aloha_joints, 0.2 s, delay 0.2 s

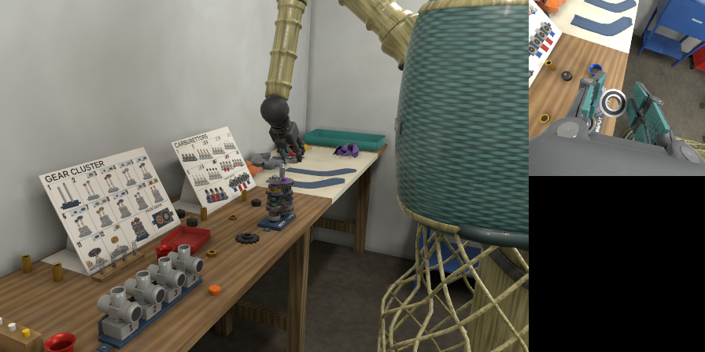R joints 139 25 -2 134 93 61 -1, 442 -476 262, -25 -65 -72, -93 36 0, 46. Torso joints 830. Base. Camera 421 992 601, 8 -96 -28, -100 -9 2
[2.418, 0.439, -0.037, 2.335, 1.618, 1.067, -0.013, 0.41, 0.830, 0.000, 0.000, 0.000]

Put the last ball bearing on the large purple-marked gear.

[2.414, 0.457, -0.058, 2.269, 1.623, 1.065, -0.083, 0.32, 0.830, 0.000, 0.000, 0.000]
